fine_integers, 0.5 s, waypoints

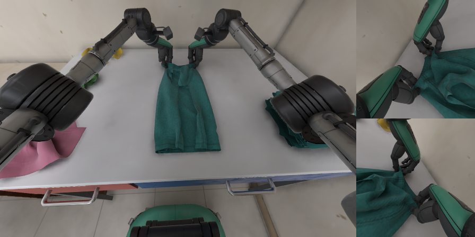R 759 -114 838, 1 0 -100, 82 57 1, 0, tips 16 42 122, 19 58 125, 4 56 125, -13 53 122, -28 53 110. L 765 21 836, 0 -1 -100, -81 58 0, 0, tips 16 -43 122, 20 -59 126, 4 -58 125, -13 -53 122, -28 -54 109. Base. Head -3 36. Camera 214 -5 1140, 60 -4 -80, -5 -100 2
75874,-11396,83752,14573,27786,63,0,1575,4238,12210,1871,5773,12515,423,5646,12456,-1293,5270,12219,-2805,5299,10957,76461,2067,83645,14342,-27857,122,38,1647,-4340,12216,1999,-5949,12552,386,-5807,12531,-1265,-5286,12191,-2796,-5398,10944,0,0,0,-516,6208

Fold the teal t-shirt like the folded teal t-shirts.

74809,-11598,87402,14582,27781,61,0,1888,6545,11080,1946,4046,11816,420,4915,12142,-1270,5207,12156,-2799,5294,10958,75281,2304,87006,14413,-27843,104,0,1865,-6622,11091,1990,-4296,11895,450,-4979,12161,-1244,-5356,12137,-2781,-5479,10945,-17,9,0,-521,6206
